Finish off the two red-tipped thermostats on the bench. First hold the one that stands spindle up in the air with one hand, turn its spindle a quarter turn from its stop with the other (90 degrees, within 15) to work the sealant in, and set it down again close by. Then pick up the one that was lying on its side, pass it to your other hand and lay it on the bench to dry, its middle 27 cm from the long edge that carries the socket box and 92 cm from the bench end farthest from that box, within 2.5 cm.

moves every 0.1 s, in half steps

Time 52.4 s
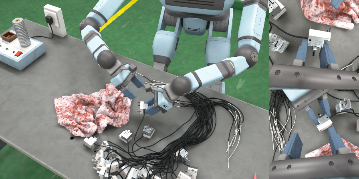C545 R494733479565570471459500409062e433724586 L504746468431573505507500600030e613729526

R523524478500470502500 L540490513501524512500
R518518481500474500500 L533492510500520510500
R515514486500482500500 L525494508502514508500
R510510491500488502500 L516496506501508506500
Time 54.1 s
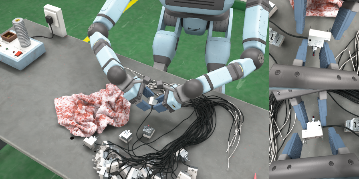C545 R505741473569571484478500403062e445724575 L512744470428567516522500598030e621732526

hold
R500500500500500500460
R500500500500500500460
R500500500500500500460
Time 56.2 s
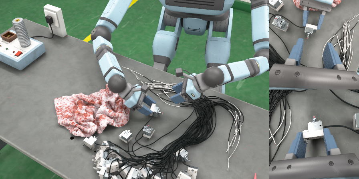C545 R507752473575563480470505405042e447733580 L529730470427567516522500598048e635732524

R500516500500500500519 L513490503
hold
L500498500
R500504500
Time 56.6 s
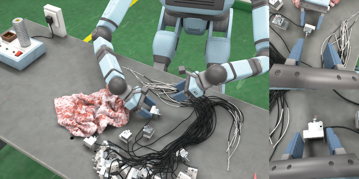C545 R507755473575562479469505405062e448733580 L532727471427567517522500597048e637732524

R500502500
hold
hold
hold
R494492501
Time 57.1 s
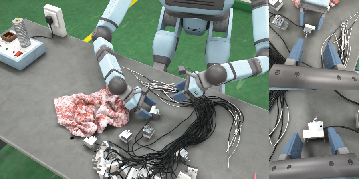C545 R507755473575562479469505405061e448733580 L531727471427567517522500597048e636732524

R486482503
R479470505
R473462507500500500519
R467456508
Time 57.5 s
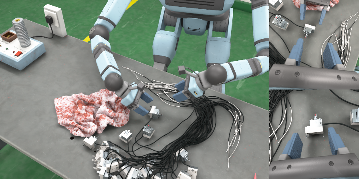C545 R503749475575563479469505405061e444731581 L531727471427567517522500597048e636732524

R465452510e480488509
R467456510
R473464507
R481474505
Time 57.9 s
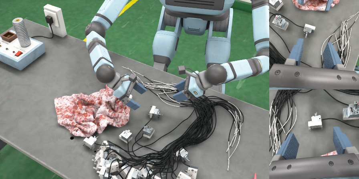C545 R496741476575563479469505405080e440728583 L531727471427567517522500597048e637731524

R488484503
R494492501
hold
hold
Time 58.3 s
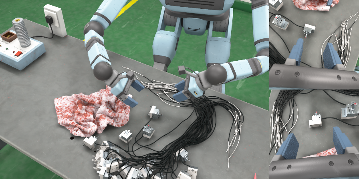C545 R494738477575563479469505405080e438727583 L531727471427567517522500597048e636731524

hold
hold
hold
hold
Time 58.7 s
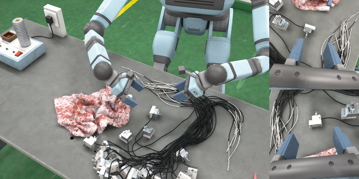C545 R494738477575563479469505405080e438727583 L531727471427567517522500597048e636731524

hold
hold
hold
hold
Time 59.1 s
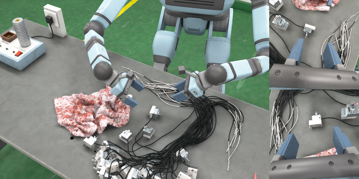C545 R494738477575563479469505405080e438727583 L531727471427567517522500597048e636731524

done
